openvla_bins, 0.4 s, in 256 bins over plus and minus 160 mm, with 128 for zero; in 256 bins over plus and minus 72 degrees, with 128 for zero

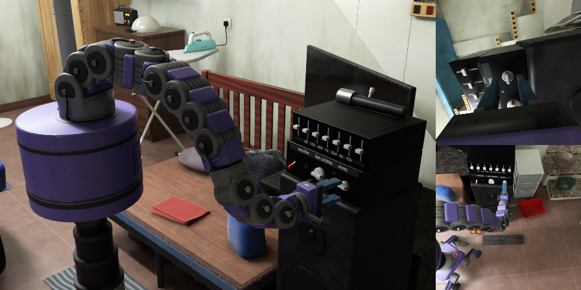R 318 123 1319, 81 -24 53, 2 93 38, 40. Camera 1593, -2 -93 -37

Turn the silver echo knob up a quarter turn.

79 142 96 128 128 128 107
